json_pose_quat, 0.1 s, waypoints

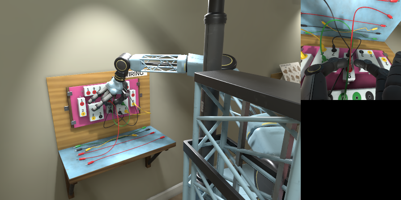R -302 821 982, -23 39 -89, -93 -36 8, 15, tips 0 -21 158, 30 125 157, 0 18 160, -30 125 156. Base. Camera -418 -308 1342, 28 91 -29, 95 -30 -1
{"arm": {"position": [-0.302, 0.821, 0.982], "rotation": [0.095, -0.798, 0.557, 0.211], "gripper": 0.015, "thumb": [0.000, -0.021, 0.158], "index": [0.030, 0.125, 0.157], "middle": [0.000, 0.018, 0.160], "ring": [-0.030, 0.125, 0.156]}, "base": [0.000, 0.000, 0.000]}

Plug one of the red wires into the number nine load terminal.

{"arm": {"position": [-0.302, 0.824, 0.982], "rotation": [0.095, -0.798, 0.556, 0.212], "gripper": 0.002, "thumb": [0.000, -0.014, 0.158], "middle": [0.000, 0.010, 0.160], "ring": [-0.030, 0.125, 0.157]}, "base": [0.000, 0.000, -0.001]}
